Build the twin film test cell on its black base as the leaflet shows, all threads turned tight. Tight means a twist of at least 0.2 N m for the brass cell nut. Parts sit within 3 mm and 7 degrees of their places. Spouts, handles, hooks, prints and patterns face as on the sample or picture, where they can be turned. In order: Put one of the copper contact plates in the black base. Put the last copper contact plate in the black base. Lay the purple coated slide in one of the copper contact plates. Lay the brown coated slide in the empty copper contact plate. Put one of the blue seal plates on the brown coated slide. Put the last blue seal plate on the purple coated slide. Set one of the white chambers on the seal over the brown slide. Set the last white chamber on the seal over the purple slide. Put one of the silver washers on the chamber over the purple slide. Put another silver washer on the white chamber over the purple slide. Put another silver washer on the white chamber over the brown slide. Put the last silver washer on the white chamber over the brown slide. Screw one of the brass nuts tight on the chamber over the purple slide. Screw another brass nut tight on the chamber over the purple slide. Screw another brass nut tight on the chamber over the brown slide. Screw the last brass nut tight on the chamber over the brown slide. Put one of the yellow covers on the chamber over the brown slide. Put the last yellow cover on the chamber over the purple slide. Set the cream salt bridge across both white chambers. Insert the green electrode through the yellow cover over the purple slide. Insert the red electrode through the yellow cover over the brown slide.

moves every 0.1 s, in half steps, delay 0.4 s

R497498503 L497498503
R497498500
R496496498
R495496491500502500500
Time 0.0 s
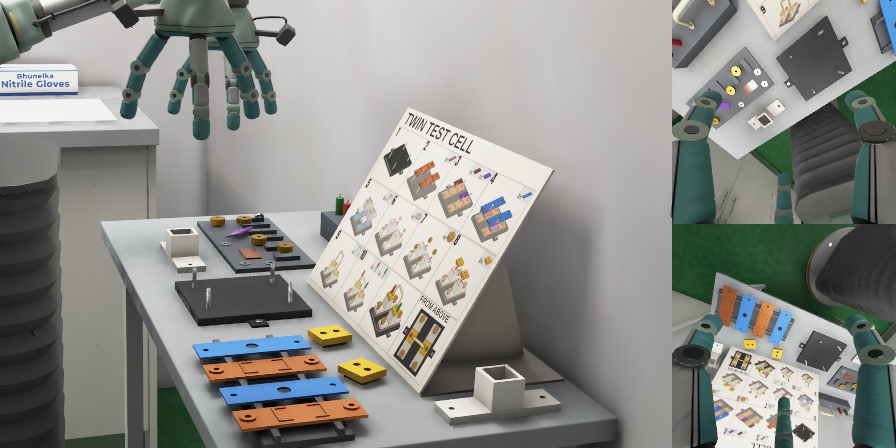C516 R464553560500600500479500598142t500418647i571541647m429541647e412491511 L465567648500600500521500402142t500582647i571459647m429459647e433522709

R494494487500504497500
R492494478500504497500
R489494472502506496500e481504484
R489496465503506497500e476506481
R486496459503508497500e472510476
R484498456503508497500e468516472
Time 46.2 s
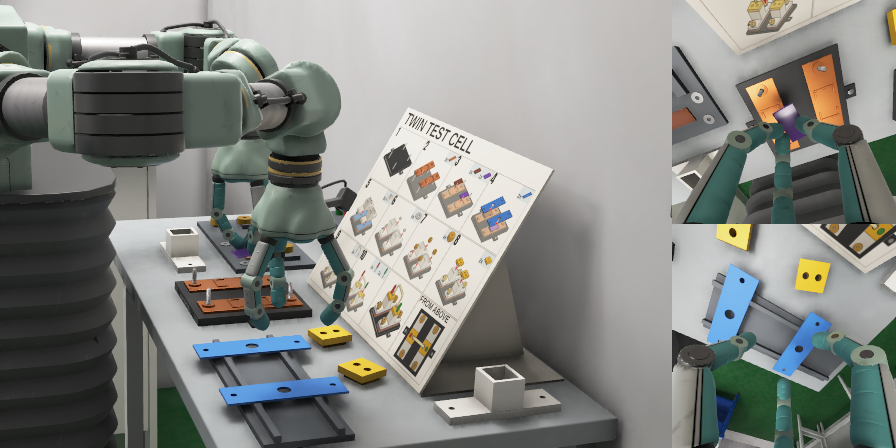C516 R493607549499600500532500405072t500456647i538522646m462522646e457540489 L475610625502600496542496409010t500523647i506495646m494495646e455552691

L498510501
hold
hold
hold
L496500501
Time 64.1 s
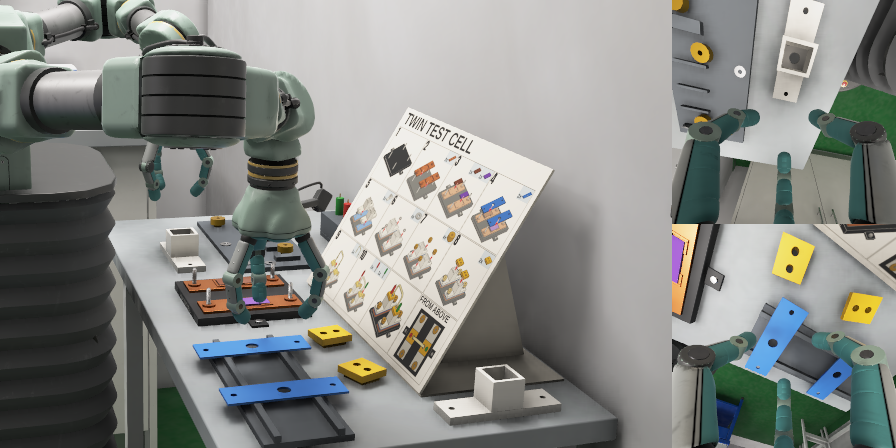C516 R486613569500600500533500406072t500456647i538522646m462522646e470539502 L439607690500600500454500411064t500540647i534480647m466480647e401541748

R497528500
R498518501
hold
hold
R499498498
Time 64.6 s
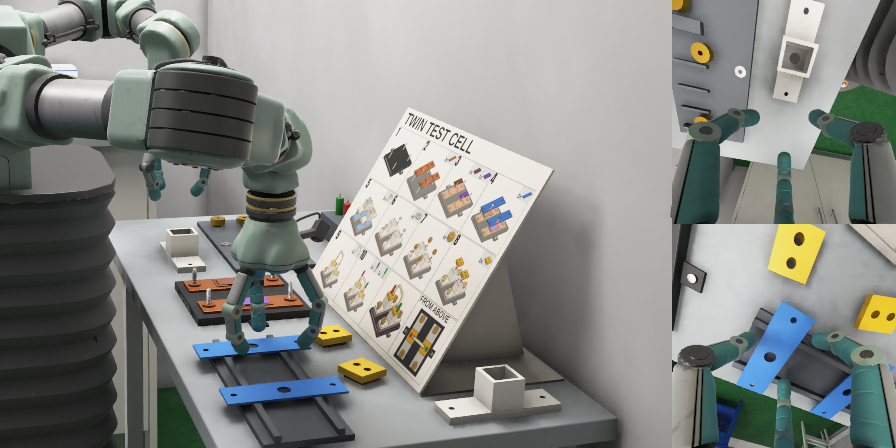C516 R486623569500600500533500406072t500456647i538522646m462522646e472544503 L439607690500600500454500411064t500540647i534480647m466480647e401541748

Rt500504500i497498500m503498500
Rt500505500i496497500m504498500
Rt500505500
Rt500505500i496498500m504498500
Rt500506500i496498500m504498500
Rt500501500i496498500m504498500
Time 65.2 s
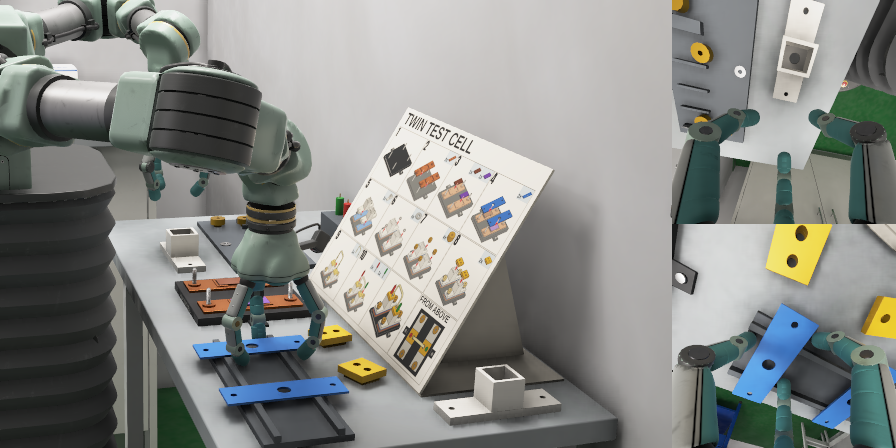C516 R486626569500600500533500406069t500458647i537522646m463521646e472544503 L439607690500600500454500411064t500540647i534480647m466480647e401541748

Rt500502499i499499500m501499500
Rt500505498i495496499m505496499
Rt500509498i493495498m507495498
hold
Rt500509498i494494498m506494498
Ri496494499m504494499
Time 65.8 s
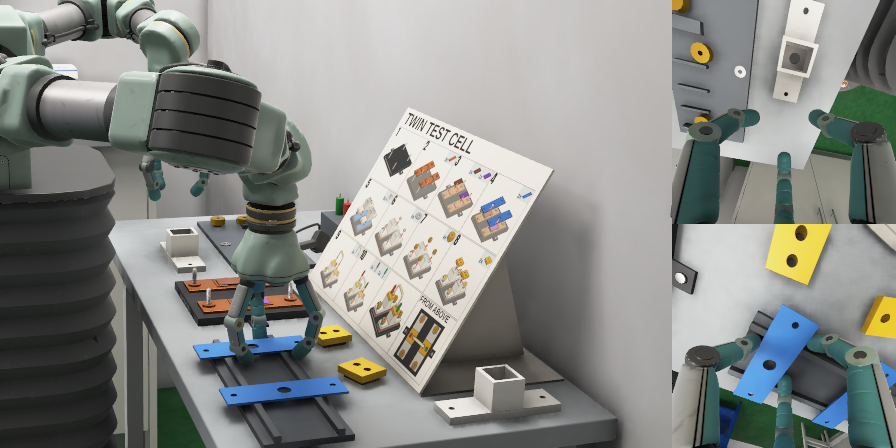C516 R486626569500600500533500406060t500462647i532519647m468520646e472544503 L439607690500600500454500411064t500540647i534480647m466480647e401541748

Rt500508498m503494499
Ri497494499
R497496500
R497490500
R498480501
R497466503
R496454511i498493499m502493499
R490450537
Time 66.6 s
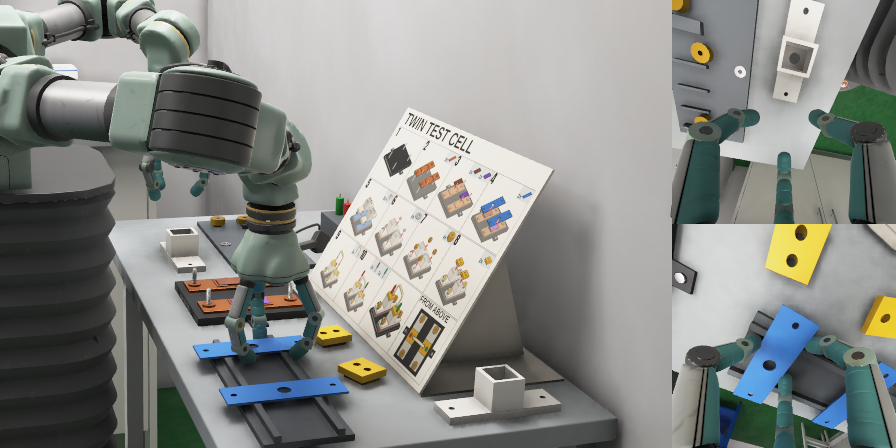C516 R486626569500600500533500406055t500463647i529519646m471519646e472544503 L439607690500600500454500411064t500540647i534480647m466480647e401541748

R486456570
R481468598
R480478612
R476484617e559484618 L498498501
R476486617e551486622
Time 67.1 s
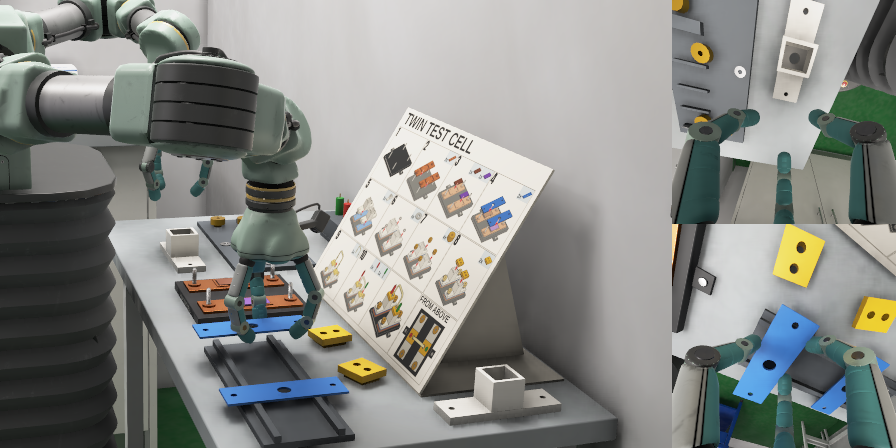C516 R486618571501600500533500406055t500463647i529518646m470518646e473541505 L439607690500600501454501411064t500540647i534480647m466480647e401541748

R476488617
R476486617
R475488616
R477490614
R480500606
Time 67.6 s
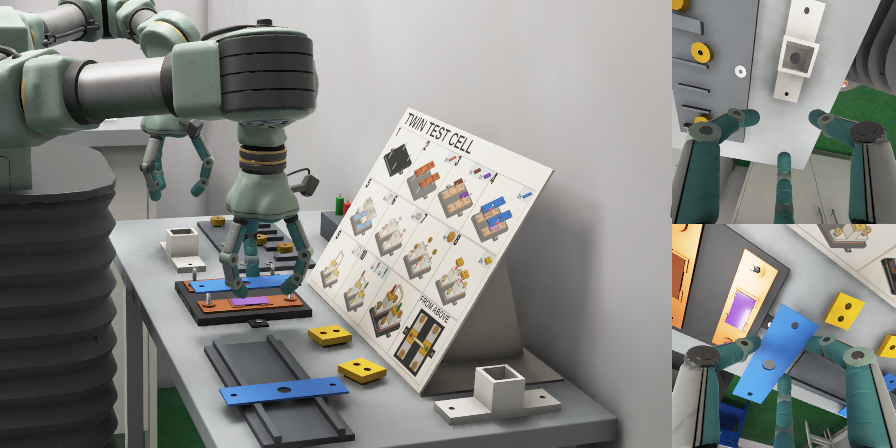C516 R482613596500600499533499406055t500462647i529518646m470518646e486536529 L439607690500600500454500411064t500540647i534480647m466480647e401542748

R483512591
R487524559
R494530526
R498522504
hold
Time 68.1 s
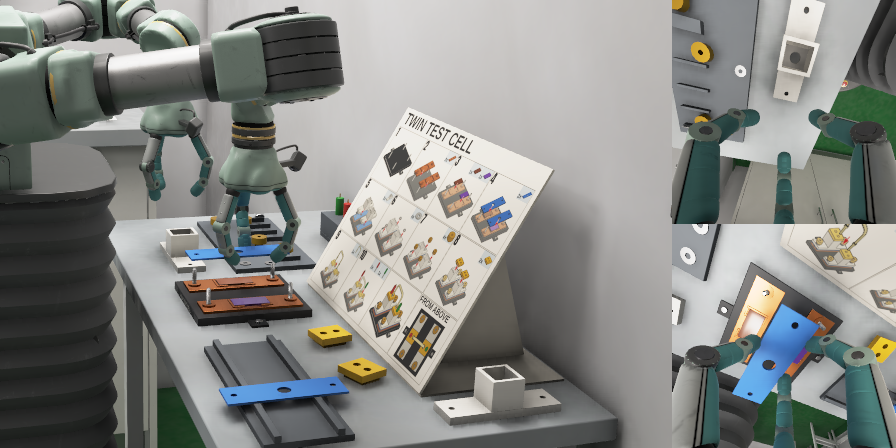C516 R477612624500600499533499406055t500462647i529518646m470518646e492536558 L439607690500600500454500411064t500540647i534480647m466480647e401541748

hold
R497498497
hold
hold
hold
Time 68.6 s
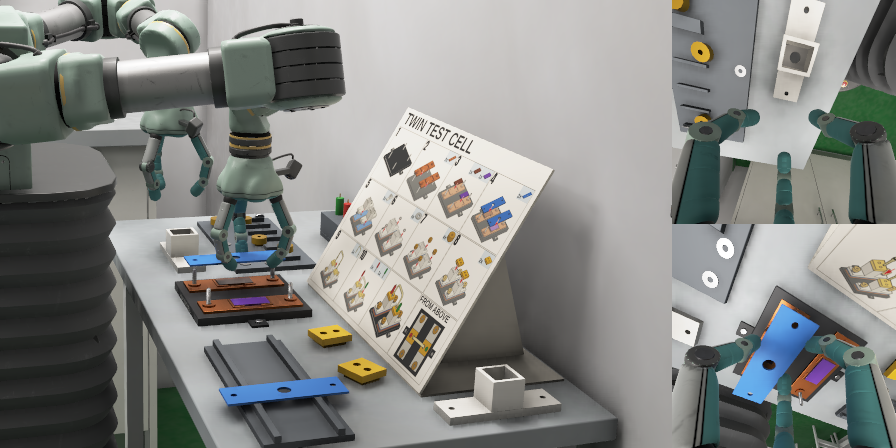C516 R475617632500600500533499406055t500462647i529518646m470518646e493540566 L439607690500600500454500411064t500540647i534480647m466480647e401541748

R499498496
hold
R499498496
hold
hold
hold
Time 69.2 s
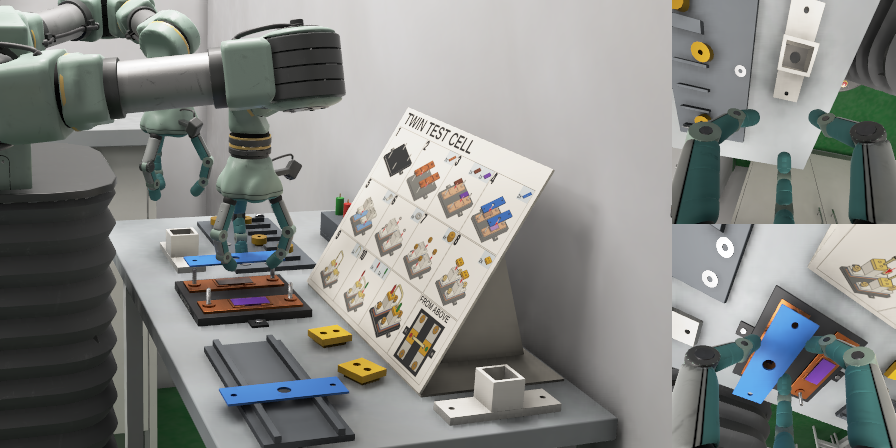C516 R475617631501600500533500406055t500462647i529518646m470518646e493540566 L439607690500600500454500411064t500540647i534480647m466480647e401541748

R499502498503502500500
R499504498
R497506500
R497506500501500502500
R497508500
R499508498
R499510498
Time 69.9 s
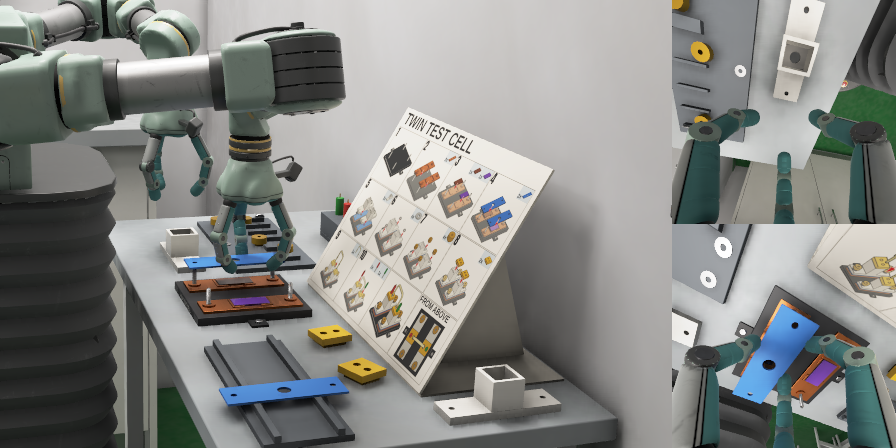C516 R475618631500600501532501405055t500462647i529518646m470518646e493541565 L439607690500600500454500411064t500540647i534480647m466480647e401541748

R499510498
R499510498
R497508497
R497508497
R497510497
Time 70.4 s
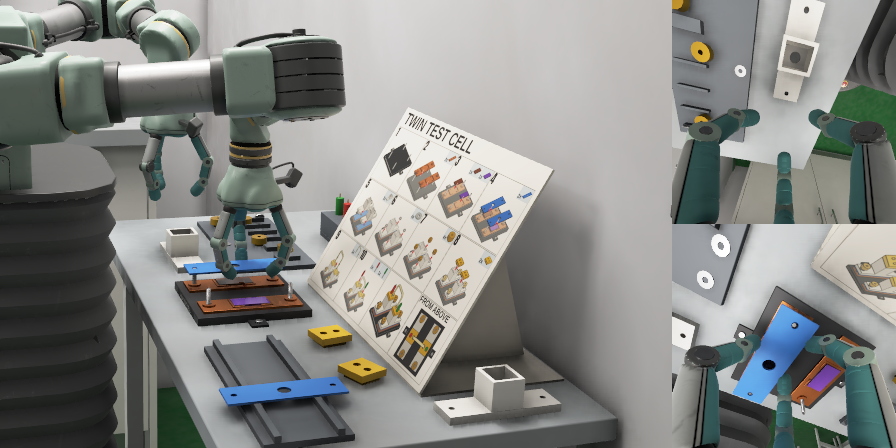C516 R475620632500600501532501405055t500462647i529518646m470518646e493543566 L439607690500600500454500411064t500540647i534480647m466480647e401541748

R500510497
R500510497
R499508498
R497506497
hold
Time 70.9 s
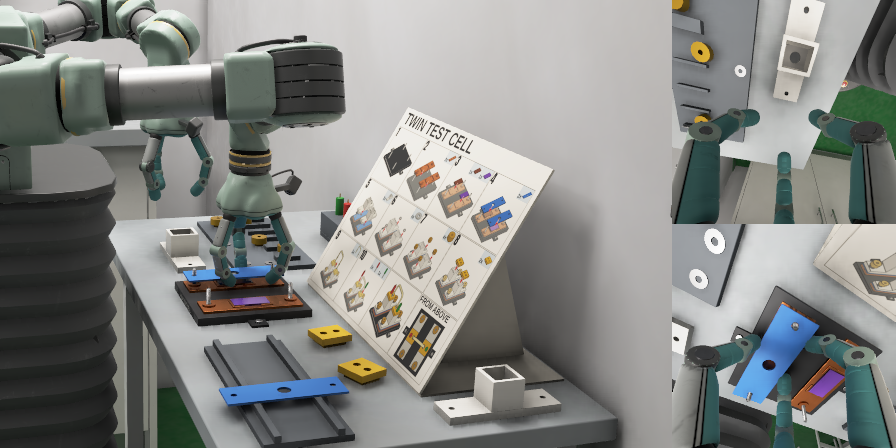C516 R475623632500600501532501405055t500462647i529518646m470518646e493544566 L439607690500600500454500411064t500540647i534480647m466480647e401541748

hold
R499500498t500505499i499497499m501497499
Rt500501500i499500500m500501500
Rt500499500i501501500m499501500
Rt500497500i503501500m497501500
Rt500496499i504502500m496502500
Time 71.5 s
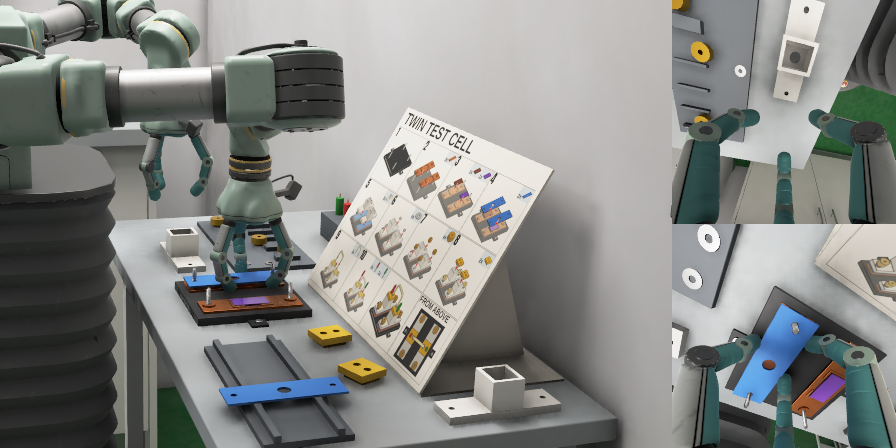C516 R475625632500600501532501405055t500462647i530517646m470518646e493546566 L439607690500600500454500411064t500540647i534480647m466480647e401541748

Ri505502500m495502500
Rt500498500i505502501
Ri504502501m496502501
R497496497t500500501i504502501
R499488496t500501500m497501501
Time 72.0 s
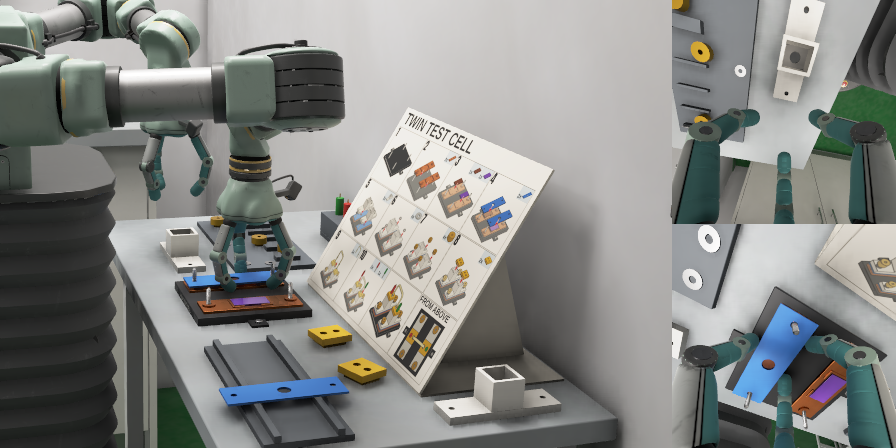C516 R475625632500600501532501405060t500459647i531519646m469519646e493546566 L439607690500600500454500411064t500540647i534480647m466480647e401541748

R500474497
R499458498
R499452498499500498500
R497456497
R499466498
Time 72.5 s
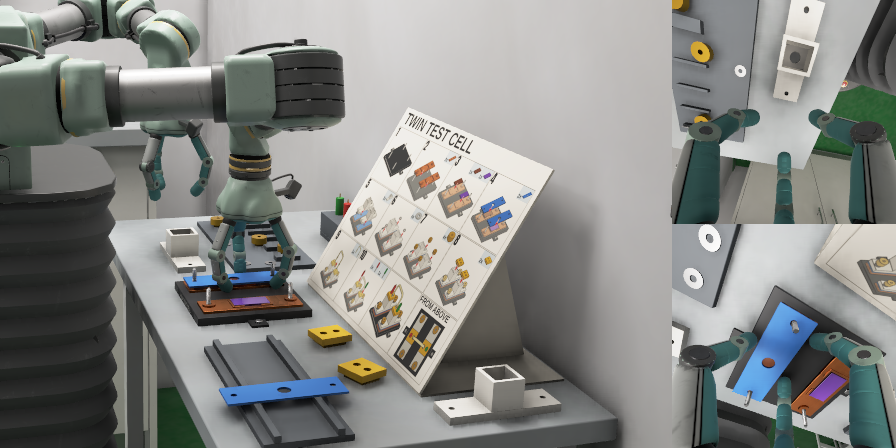C516 R475623632500600501532501405068t500457647i536521646m464521646e493545566 L439607690500600500454500411064t500540647i534480647m466480647e401541748

hold
hold
hold
R502498480t500498500i502501500m498501500
R506496461
